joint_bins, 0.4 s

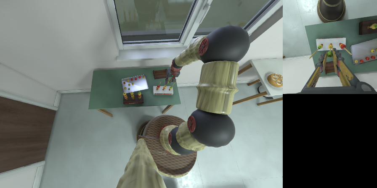R joints -4 13 41 98 0 28 -5, 521 32 239, 0 0 -100, -16 99 0, 21. Torso joints 378. Base. Camera 32 202 1083, 35 6 -93, 18 -98 0

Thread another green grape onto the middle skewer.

126 151 138 115 128 107 130 36 128 128 128 128
